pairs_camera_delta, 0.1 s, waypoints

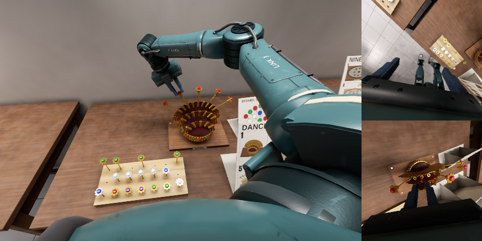R -10 -127 649, 46 58 67, 88 -39 -27, 21. L -409 5 210, 0 70 72, 81 -42 41, 110. Base. Head -36 46. Camera 638, 0 -70 -72

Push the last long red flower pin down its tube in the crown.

R: position x=-9 y=-2 z=-15 rotation rx=+0.0 ry=+0.0 rz=+0.0 | L: position x=+1 y=+0 z=+0 | base forward=+0 left=+0 turn_left=+0.0 | head pan=+0.1 tilt=-0.1
